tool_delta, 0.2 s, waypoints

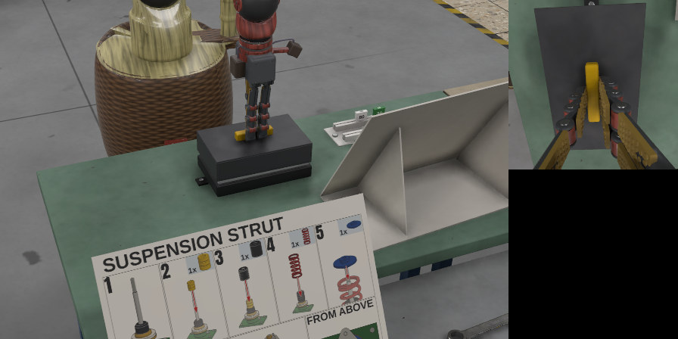R -1 817 1386, -2 100 2, 37 3 -93, 15. Camera 1745, 0 55 83, 100 0 0

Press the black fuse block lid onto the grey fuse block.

R499499503499501500485
